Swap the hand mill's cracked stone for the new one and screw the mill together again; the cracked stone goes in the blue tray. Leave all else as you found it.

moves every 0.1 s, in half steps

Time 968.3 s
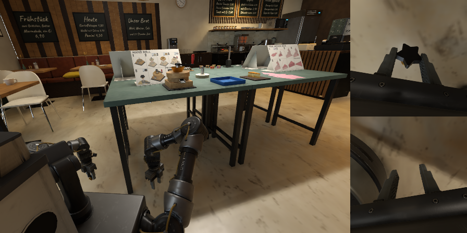C523 R468681420500600500555500583042e521582404 L340708469500600501590500457044e313616419

L503382486e496424478
L503382486e504416476
L503386486e510414475
L503404488e512426477
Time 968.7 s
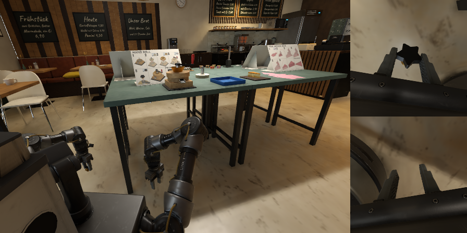C523 R468681420500600500555500583042e521582404 L341685466500600501590500457044e313601414

L501428492e511446483
L502460496
hold
hold
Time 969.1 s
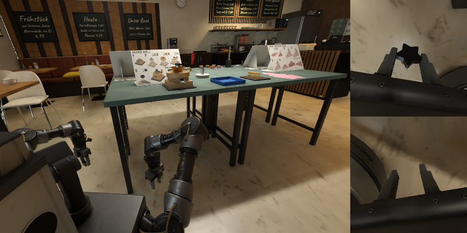C523 R468681420500600500555500583042e521582404 L341675465500600500590500457044e314594411

hold
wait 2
L498502500
hold
hold
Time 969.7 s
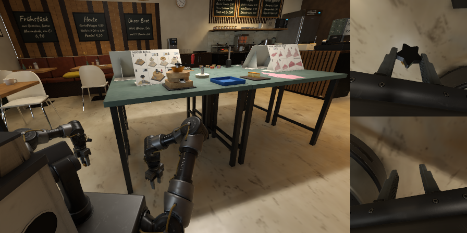C523 R468681420500600500555500583042e521582404 L341676465500600500590500457044e314594411

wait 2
R500496500 L500496500
R500490500e500490500 L500490500e502490500
R500482500e500482500 L500482500e502480500
R500476500e500476500 L500474500e500474500
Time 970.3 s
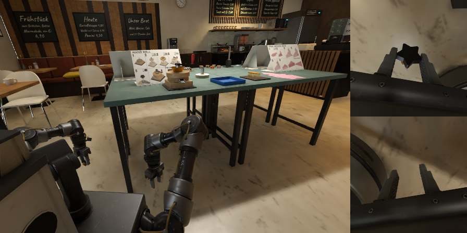C523 R468678420500600500555500583042e521580403 L341673465500600500590500457044e314592411

R500470500e500470500 L500468500e500470500
R500462500e500462500 L500462500e500462500
R500454500e500456500 L500454500e500456500
R502450500e502452498 L500448500e500452500
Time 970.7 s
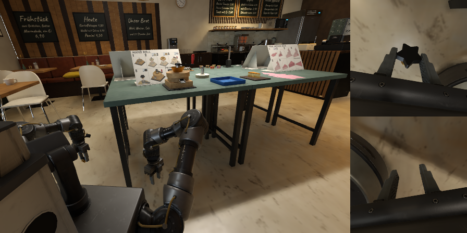C523 R468670420500600500555500583042e521573403 L341666465500600500590500457044e314585411

R502444500e502448496 L500444500e502450498
R500446500e500448496 L500446500e502450498
R498452500e500454500 L500452500e502454500
R500456500e500456500 L500454500e500454500
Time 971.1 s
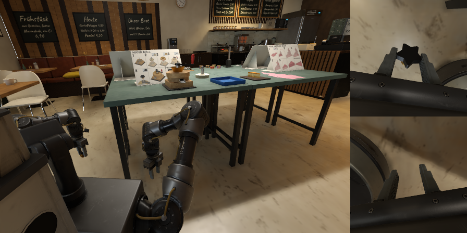C523 R468660420500600500555500583042e521563403 L341656466500600500590500457044e315575411

R500454500e500454500 L500452500e500454500
R500454500e500454500 L500452500e500454500
R500454500e500454500 L500452500e500454500
R500456500e500456500 L500456500e500456500
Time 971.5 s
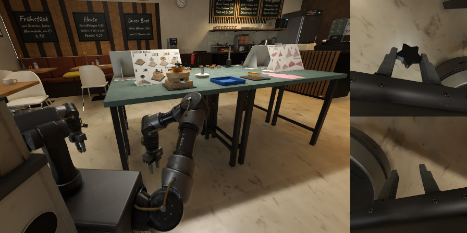C523 R468651420500600500555500583042e521554403 L341646465500600500590500457044e315566411

R500458498e500458500 L500458500e500456500
R500458498e500458502 L500460500e500458500
R500456500e500456500 L500454500e500454500
R500454500e500454500 L500452500e500454500
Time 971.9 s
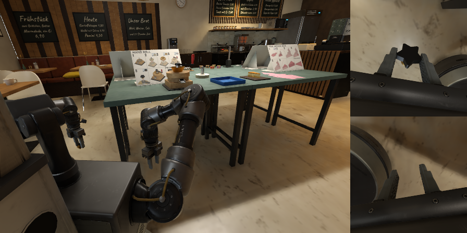C523 R468643420500600500555500583042e521546403 L341638466500600500590500457044e315558411

R500456500e500454500 L500454500e500454500
R500452500e500454500 L500452500e500454500
R500454500e500454500 L500454498e500454500
R500454500e500454500 L500452500e500454500
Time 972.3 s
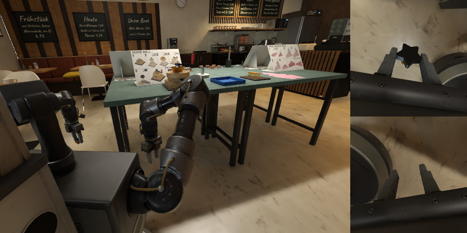C523 R468633420500600500555500583042e521537403 L341629465500600500590500457044e315549411

R500456500e500456500 L500456500e500456500
R500456500e500456500 L500456500e500456500
R500456500e500456500 L500456498e500456500
R500456500e500456500 L500454500e500456500
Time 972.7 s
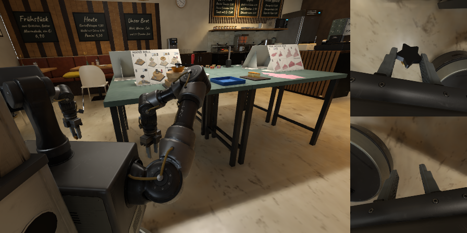C523 R468625420500600500555500583042e521528403 L341620465500600500590500457044e315540411

R500456500e500456500 L500456500e500456500
R500456500e500456502 L500456500e500456500
R500454500e500454500 L500454500e500454500
R500456498e500456500 L500454500e500456500
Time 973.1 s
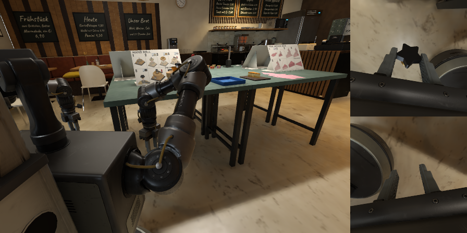C523 R468616420500600500555500583042e521519403 L341611466500600500590500457044e314531411

R500456500e500456500 L500456500e500456500
R500456500e500456500 L502454500e500456500
R500454500e500454500 L500452500e500454500
R500454498e500454500 L500452500e500454500
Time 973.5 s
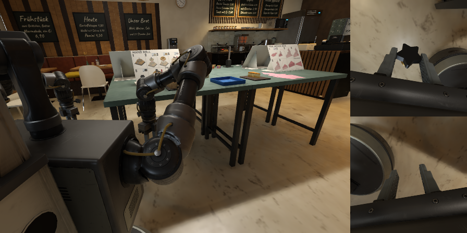C523 R468607420500600500555500583042e521510403 L341602466500600500590500457044e315522411

R500454500e500454500 L500454498e500454500
R500454500e500456500 L500456498e500454500
R500456500e500456500 L500456500e500456500
R500456500e500456500 L500456500e500456500
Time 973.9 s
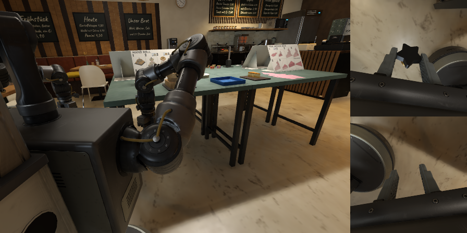C523 R468598420500600500555500583042e521501403 L341594465500600500590500457044e314514411

R500456500e500456500 L500454500e500456500
R500456500e500456500 L500454500e500456500
R500456500e500456500 L500454500e500456500
R500456500e500456500 L500456500e500456500
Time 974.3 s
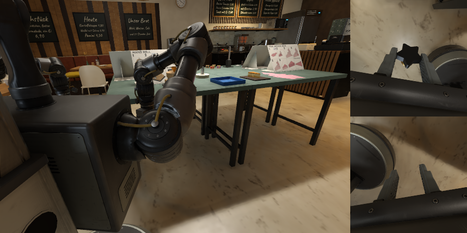C523 R468590420500600500555500583042e521493403 L341585466500600500590500457044e314505411

R500458500e500458500 L500458500e500456500
R500460498e500460502 L500460500e500458500
R500466498e500464504 L500466500e498462502
R500474500e500470506 L500472498e498468502
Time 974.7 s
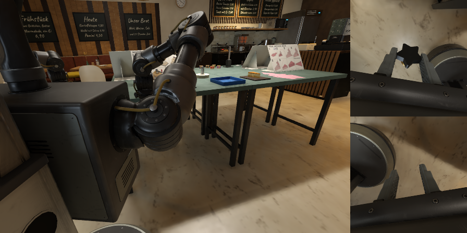C523 R468582420500600500555500583042e521485403 L341578466500600500590500457044e314497411

R500482500e500478504 L500480498e498478502
R502488500 Le500488500
L502496500
hold
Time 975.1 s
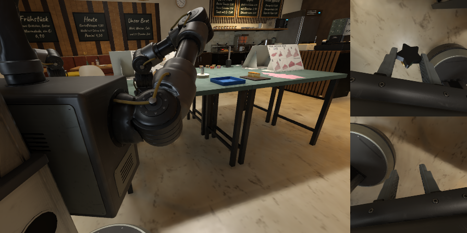C523 R468581420500600500555500583042e521482404 L341576465500600500590500457044e314494411

hold
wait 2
R500496500 L500494500
R500490500e498490502 L500488500e498490500
R500482500e498480502 L500480500e498482500
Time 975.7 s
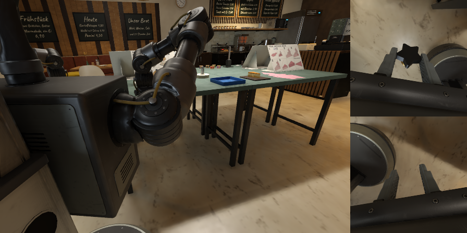C523 R468580421500600500555500583042e521481403 L341575466500600500590500457044e314493411

R500474498e498472502 L500472500e500474500
R500466498e500468500 L500466498e500466500
R500458500e500460500 L500456500e500458500
R500450500e500452498 L500450498e500452500
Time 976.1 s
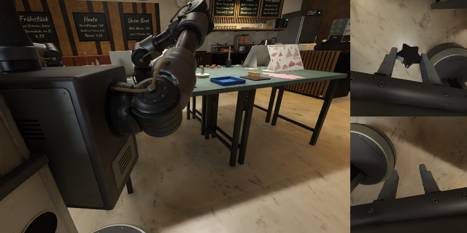C523 R468573420500600500555500583042e521475403 L341569466500600500590500457044e314487411

R500444500e500448496 L500444500e502448498
R500442500e500448494 L500442500e502448498
R500448500e500452498 L500448500e502452498
R500454500e500454500 L500454500e500454500
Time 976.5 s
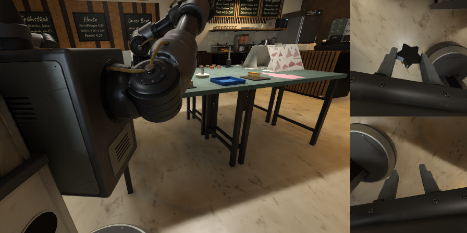C523 R468563420500600500555500583042e521465403 L341558466500600500590500457044e315477411

R500456500e500456502 L500456500e500454500
R500456500e500454500 L500454500e500454500
R500456498e500456500 L500454498e500456500
R500454498e500456500 L500454498e500456500
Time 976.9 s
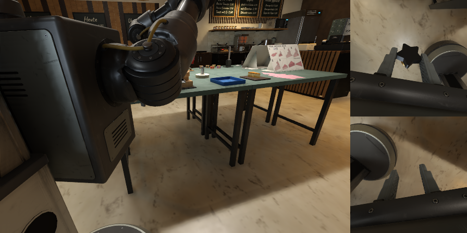C523 R468554420500600500555500583042e521456403 L341549466500600500590500457044e315468411

R500456500e500456500 L500454500e500456500
R500456500e500456500 L500456500e500456500
R500458500e500456502 L500458500e500458500
R500454500e500454500 L500454500e500454500
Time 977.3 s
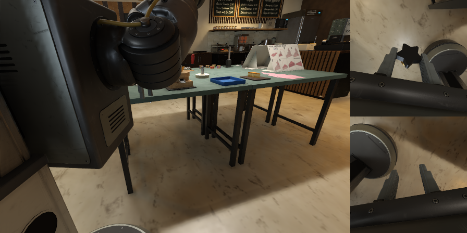C523 R468545420500600500555500583042e521447403 L341541466500600500590500457044e315459411

R500454500e500454500 L500452500e500454500
R500454500e500454500 L500454500e500454500
R500454498e500454500 L500452498e500454500
R500454500e500454500 L500454500e500454500
